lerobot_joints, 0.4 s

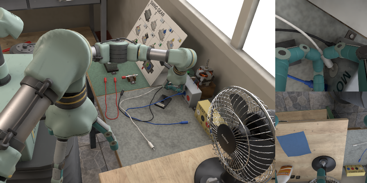R joints 167 54 -116 109 -97 149 106, 258 -301 396, -1 0 -100, 34 94 0, 142, tips 0 -82 147, 71 41 147, -71 41 147. L joints 81 24 -70 53 104 -135 -35, 646 331 36, 0 35 -94, 28 90 34, 4, tips 0 12 132, 6 -6 132, -4 -8 132. Torso joints 303. Camera 314 -678 881, 13 75 -65, 99 -11 7
{"right_j1.pos": 167.3, "right_j2.pos": 54.0, "right_j3.pos": -115.8, "right_j4.pos": 109.3, "right_j5.pos": -96.6, "right_j6.pos": 148.9, "right_j7.pos": 105.7, "right_grip.pos": 100, "right_thumb_x.pos": 0.0, "right_thumb_y.pos": -81.8, "right_thumb_z.pos": 146.7, "right_index_x.pos": 70.7, "right_index_y.pos": 40.8, "right_index_z.pos": 146.7, "right_middle_x.pos": -70.7, "right_middle_y.pos": 40.8, "right_middle_z.pos": 146.7, "left_j1.pos": 80.8, "left_j2.pos": 24.4, "left_j3.pos": -69.6, "left_j4.pos": 52.6, "left_j5.pos": 104.0, "left_j6.pos": -134.6, "left_j7.pos": -34.7, "left_grip.pos": 3, "left_thumb_x.pos": 0.0, "left_thumb_y.pos": 12.3, "left_thumb_z.pos": 132.0, "left_index_x.pos": 5.8, "left_index_y.pos": -6.1, "left_index_z.pos": 132.3, "left_middle_x.pos": -4.2, "left_middle_y.pos": -8.4, "left_middle_z.pos": 131.8, "t1.pos": 302.5}

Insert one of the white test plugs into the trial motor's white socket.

{"right_j1.pos": 167.1, "right_j2.pos": 53.9, "right_j3.pos": -115.8, "right_j4.pos": 109.2, "right_j5.pos": -96.6, "right_j6.pos": 148.7, "right_j7.pos": 105.7, "right_grip.pos": 100, "right_thumb_x.pos": 0.0, "right_thumb_y.pos": -81.8, "right_thumb_z.pos": 146.7, "right_index_x.pos": 70.7, "right_index_y.pos": 40.8, "right_index_z.pos": 146.8, "right_middle_x.pos": -70.7, "right_middle_y.pos": 40.8, "right_middle_z.pos": 146.7, "left_j1.pos": 78.5, "left_j2.pos": 29.9, "left_j3.pos": -68.0, "left_j4.pos": 64.8, "left_j5.pos": 98.9, "left_j6.pos": -127.3, "left_j7.pos": -27.0, "left_grip.pos": 16, "left_thumb_x.pos": 0.0, "left_thumb_y.pos": -11.6, "left_thumb_z.pos": 112.0, "left_index_x.pos": -21.3, "left_index_y.pos": 12.0, "left_index_z.pos": 97.4, "left_middle_x.pos": 19.7, "left_middle_y.pos": 11.7, "left_middle_z.pos": 98.9, "t1.pos": 302.5}
